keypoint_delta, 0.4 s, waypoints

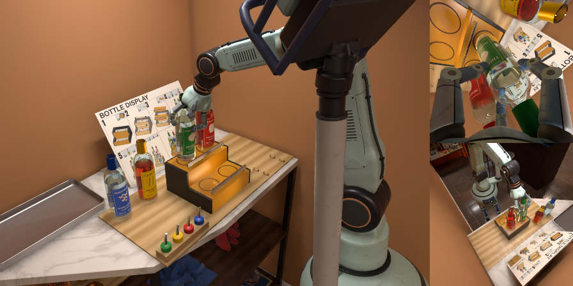R -97 527 1029, -36 89 29, -68 -46 57, 57, tips 0 -33 145, 35 19 146, -32 17 146. Base. Camera 806, 0 51 86, 100 1 0

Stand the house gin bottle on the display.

R500509502490493507511508491t500527489i455481476m545483474 B500500500
